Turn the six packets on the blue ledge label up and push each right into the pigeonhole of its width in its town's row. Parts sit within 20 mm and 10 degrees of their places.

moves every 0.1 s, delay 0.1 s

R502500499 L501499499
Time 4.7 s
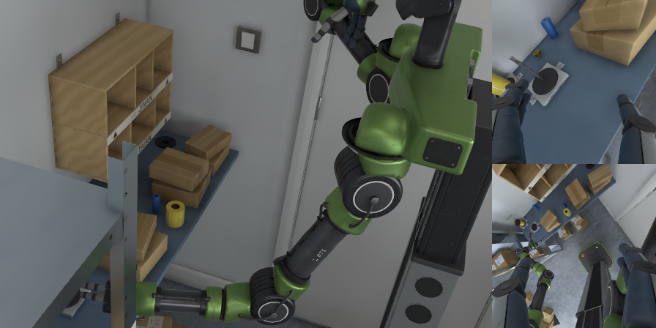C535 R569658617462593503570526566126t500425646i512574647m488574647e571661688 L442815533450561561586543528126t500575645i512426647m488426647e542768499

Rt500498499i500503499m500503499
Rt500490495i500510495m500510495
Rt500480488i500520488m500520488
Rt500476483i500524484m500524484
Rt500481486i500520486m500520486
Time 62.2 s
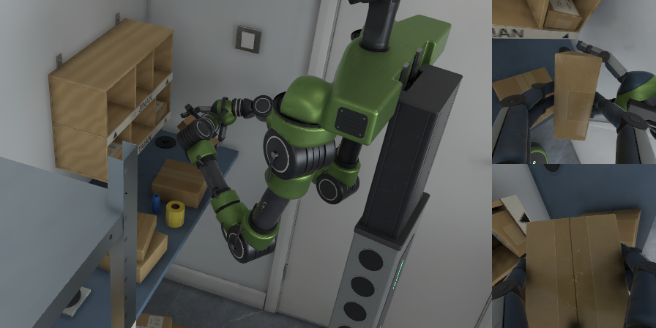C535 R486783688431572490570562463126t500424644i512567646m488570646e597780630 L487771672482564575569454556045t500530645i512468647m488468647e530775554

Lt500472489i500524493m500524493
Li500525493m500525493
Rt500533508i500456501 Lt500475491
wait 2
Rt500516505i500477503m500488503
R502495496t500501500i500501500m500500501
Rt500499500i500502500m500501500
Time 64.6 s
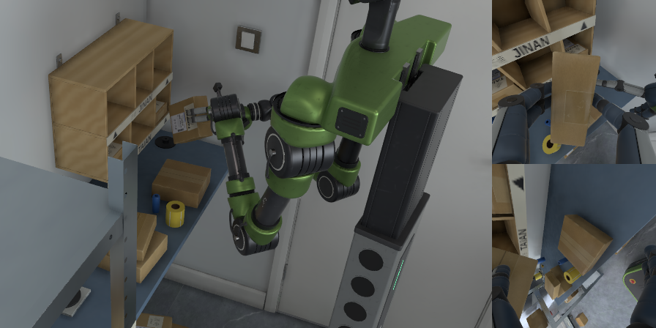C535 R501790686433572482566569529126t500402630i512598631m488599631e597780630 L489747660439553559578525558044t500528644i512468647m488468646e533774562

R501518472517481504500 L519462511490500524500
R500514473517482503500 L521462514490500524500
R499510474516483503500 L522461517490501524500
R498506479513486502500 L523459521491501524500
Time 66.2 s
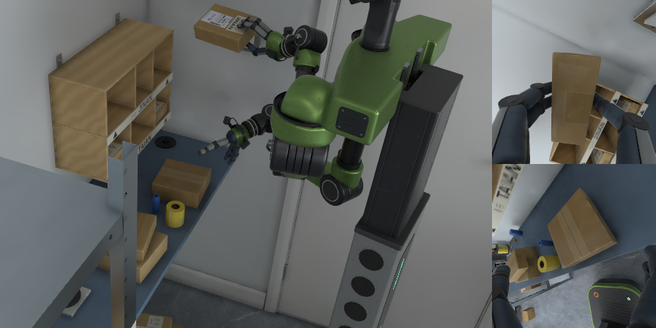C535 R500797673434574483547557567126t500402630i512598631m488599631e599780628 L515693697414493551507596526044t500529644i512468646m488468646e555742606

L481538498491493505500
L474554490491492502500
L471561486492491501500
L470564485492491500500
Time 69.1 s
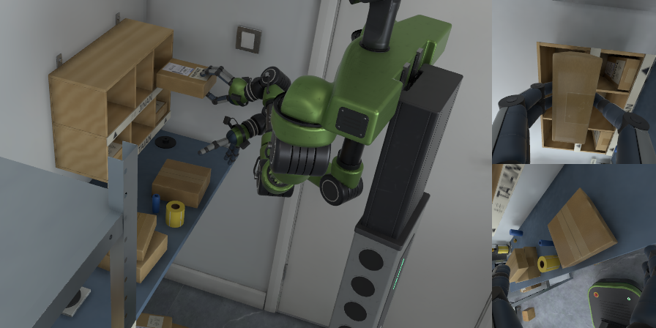C535 R500797673434574483547557567126t500402630i512598631m488599631e599780628 L484738693405496530497600502044t500529644i512469646m488469646e543754595

L450500512
L449500512
L452502511
L459502509
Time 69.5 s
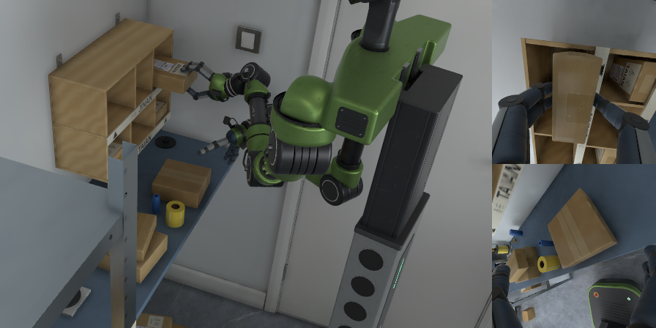C535 R500797673434574483547557567126t500402630i512598631m488599631e599780628 L468739698404496529496600503044t500529644i512469646m488469646e535749599

L467503507
L478503505
L487503502
hold
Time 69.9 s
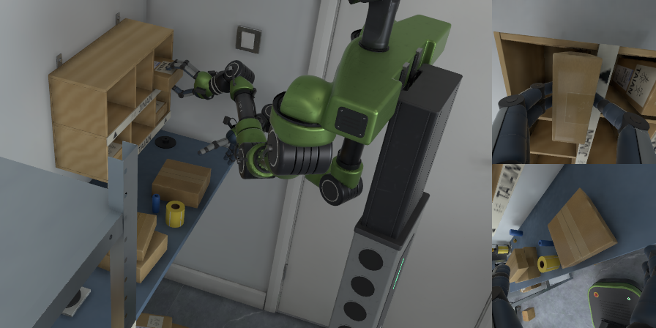C535 R500797673434574483547557567126t500402630i512598631m488599631e599780628 L459740701405496529496600503044t500529644i512469646m488469646e531745602

hold
L500500498
hold
hold
L501500498t500480495i500519495m500519495
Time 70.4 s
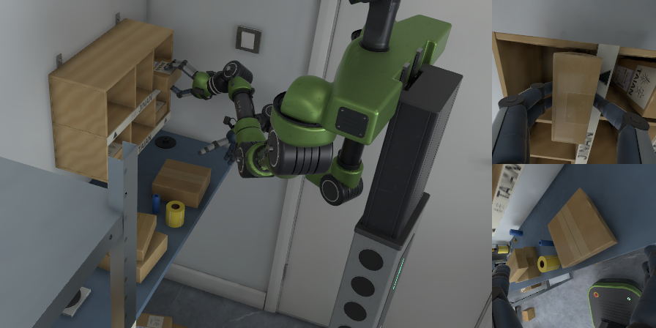C535 R500797673434574483547557567126t500402630i512598631m488599631e599780628 L459741701405495530496600503044t500530644i512469646m488469646e531745602

Lt500493499i500507499m500506499
L503500497501501499500t500501500i500499500m500499500
L506499497500501498500t500502500i500498500m500498500
L515498494499500496500t500503500i500497500m500497500
L527498491498500494500t500504500i500497500m500497500
L537499487497500491500t500510500i500491500m500492500
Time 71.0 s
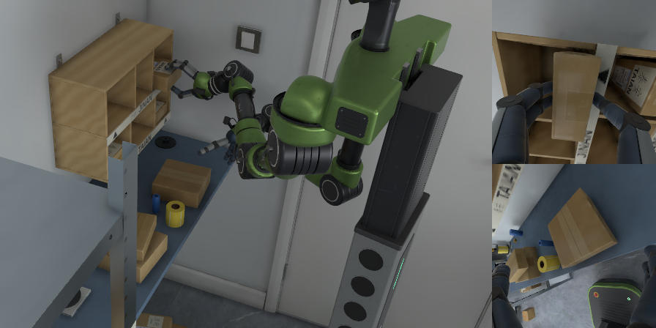C535 R500797673434574483547557567126t500402630i512598631m488599631e599780628 L461741700405498530499600502050t500533644i512465647m488465646e532747601

L542501486497500490500t500509501i500493500
L536508487496500489500t500507501m500495500
L525514490496500490500
L505517496497500492500
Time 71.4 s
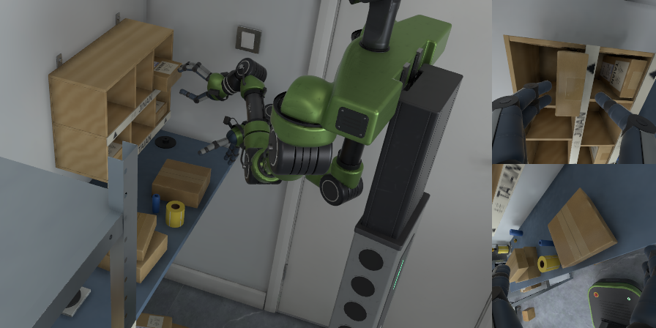C535 R500797673434573483547557567126t500402630i512598631m488599631e599780628 L473742696405510530510599498067t500542645i512459647m488458646e537749599

L488516501498500494500t500501500
L471511506
L462506509
L461502510
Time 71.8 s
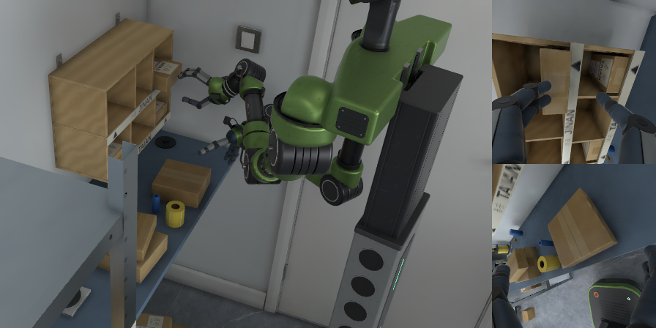C535 R500797673434574483547557567126t500402630i512598631m488599631e599780628 L469748697406517530516599495068t500543645i512458647m488458646e533747601

L466500508
L475499505
L484499503
hold
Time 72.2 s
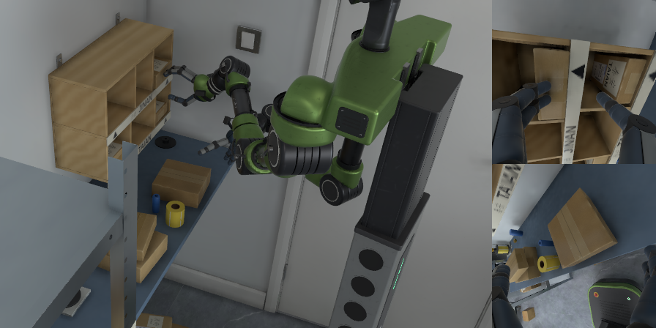C535 R500797673434574483547557567126t500402630i512598631m488599631e599780628 L459748700406517530516599495068t500543645i512458647m488458646e528742603

hold
hold
hold
R499501501502497498500 L506498496t500508500i500491500m500491500
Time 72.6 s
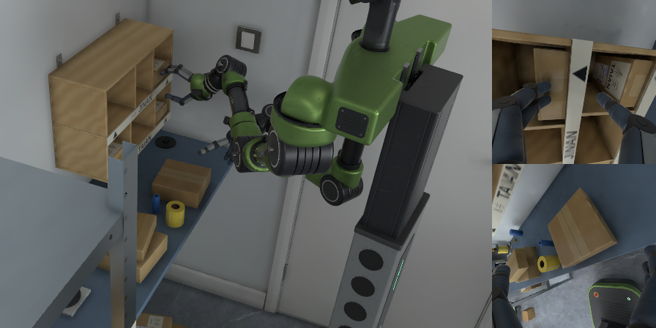C535 R500797673434574483547557567126t500402630i512598631m488599631e599780628 L458748701406517530516599495068t500543645i512458646m488458646e528742603

R498503503504494496500 L513496493t500517500i500479500m500480500
R495506506507490492500 L523493487501499499500t500518500i500480500m500479500
R492509508510487489500 L528489479503498498500i500488500m500488500
R486511509513485487500 L528484468506497496500
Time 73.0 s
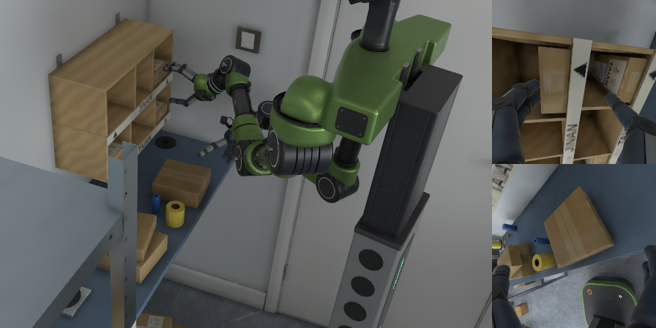C535 R499799675441579482544549575126t500402630i512598631m488599631e594780633 L463746698406518530518598496105t500561646i512439647m488438647e531746601

R479511509514484486500 L523481458509496495500
R472511507514484486500 L516480449513496492500i500501500m500501500
R465510504515485485500 L511482443515496490500
R459509500515486484500 L509488439517497487500
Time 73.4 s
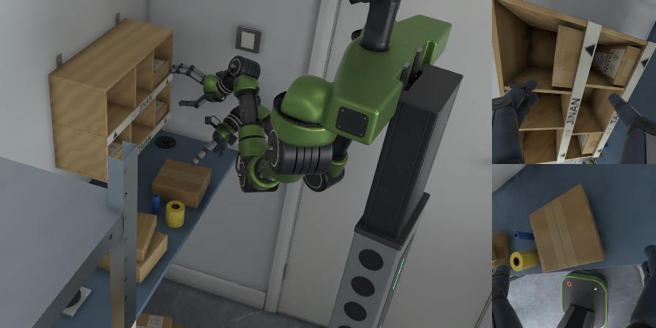C535 R491804678458590486536530588126t500402630i512598631m488599631e582777643 L469741683407522529526596509107t500562646i512438647m488438647e533755592

R454507495516487484500 L509494437518498485500
R451502489516488484500 L509502439518499484500
R450498483516489484500 L509508442518501483500
R456494480513492486500 L508513446517502482500
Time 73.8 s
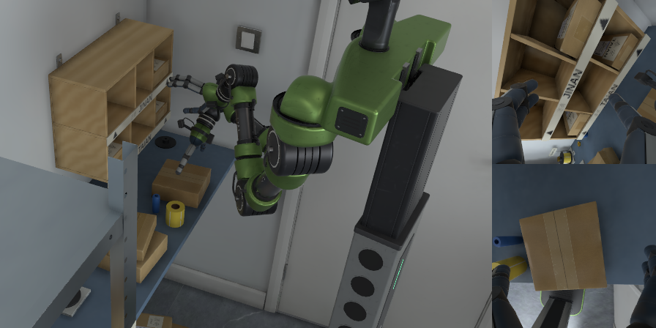C535 R476806677477597498526508596126t500402630i512598631m488599631e565770649 L472741664412533533542586527107t500562646i512439647m488439647e532765579

R466493481511494489500 L508516450517503481500
R480494487 L507519454516504480500
L507520459515505479500
L506521463514506479500
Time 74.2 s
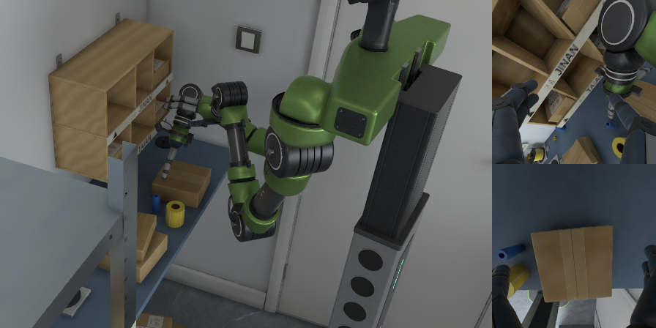C535 R467805672487599506521497598126t500402630i512598631m488599631e554765649 L473747649422545544562569539107t500562646i512439647m488439647e531772564

R500499499 L505521467513507479500
R500500499500500500500 L503520470512506480500
L502517474511506482500
L502513480508505485500
